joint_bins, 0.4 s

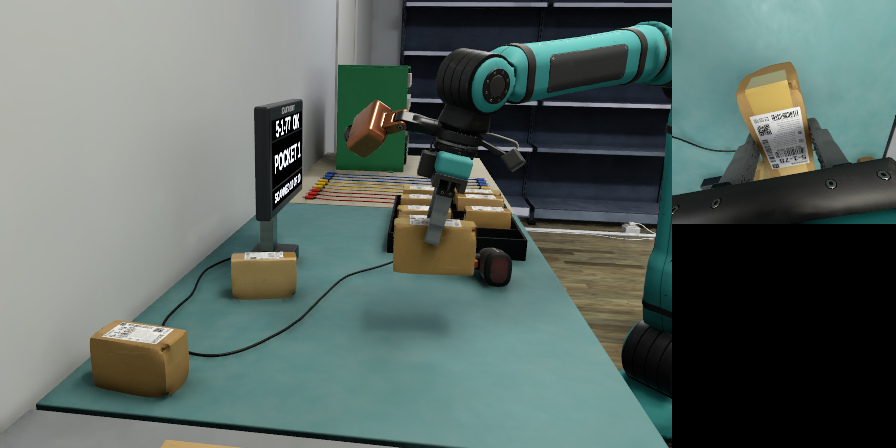R joints -58 0 98 -7 73 37, 420 521 988, 18 9 -98, -37 93 1, 55. Camera 143 1335 1219, 46 -85 -26, -88 -48 2

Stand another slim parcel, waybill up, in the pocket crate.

158 112 143 132 126 99 119
